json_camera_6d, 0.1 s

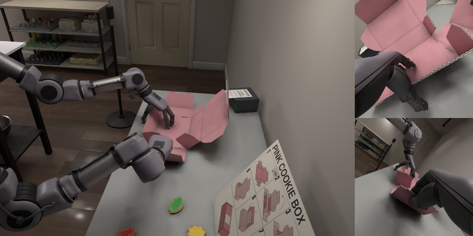R -68 127 962, 5 46 89, 13 -88 45, 0, tips 15 40 124, 21 53 125, 5 54 124, -12 41 57, -27 39 53. L -88 24 1191, -8 87 48, -99 -13 7, 96, tips 16 12 121, 25 -99 127, 5 -107 124, -16 -106 122, -40 -102 103. Base. Camera 1506, 2 -83 -56
{"right": {"position": [-0.068, 0.127, 0.962], "rotation": [-0.990, -0.094, 0.109, 0.134, -0.883, 0.450], "gripper": 0.000, "thumb": [0.015, 0.040, 0.124], "index": [0.021, 0.053, 0.125], "middle": [0.005, 0.054, 0.124], "ring": [-0.012, 0.041, 0.057], "little": [-0.027, 0.039, 0.053]}, "left": {"position": [-0.088, 0.024, 1.191], "rotation": [-0.129, 0.469, -0.874, -0.988, -0.134, 0.074], "gripper": 0.096, "thumb": [0.016, 0.012, 0.121], "index": [0.025, -0.099, 0.127], "middle": [0.005, -0.107, 0.124], "ring": [-0.016, -0.106, 0.122], "little": [-0.040, -0.102, 0.103]}, "base": [0.000, 0.000, 0.000]}

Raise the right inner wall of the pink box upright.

{"right": {"position": [-0.066, 0.096, 0.962], "rotation": [-0.990, -0.095, 0.109, 0.138, -0.836, 0.531], "gripper": 0.000, "thumb": [0.018, 0.056, 0.118], "index": [0.020, 0.043, 0.121], "middle": [0.005, 0.047, 0.121], "ring": [-0.012, 0.042, 0.056], "little": [-0.027, 0.040, 0.051]}, "left": {"position": [-0.094, 0.030, 1.195], "rotation": [-0.125, 0.462, -0.878, -0.985, -0.160, 0.056], "gripper": 0.096, "thumb": [0.015, 0.012, 0.121], "index": [0.025, -0.100, 0.126], "middle": [0.005, -0.103, 0.126], "ring": [-0.016, -0.106, 0.122], "little": [-0.040, -0.103, 0.103]}, "base": [0.000, 0.000, 0.000]}
